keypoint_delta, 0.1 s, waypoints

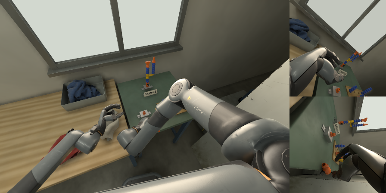R 51 682 304, 74 67 4, 11 -18 98, 14, tips 14 22 124, 26 69 125, 6 35 77, -13 41 67. L -143 546 343, 85 18 50, 51 0 -86, 33, tips 17 -22 124, 26 -72 125, 6 -72 125, -13 -40 67. Base. Head -10 51. Camera 1542, 0 78 63, 100 0 0

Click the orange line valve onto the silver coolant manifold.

R500503500500498503499500495t500500500i500500500m500500500r500500500 L500500500502500496497500504t500500500i499500500m500500500r500500500 E499500
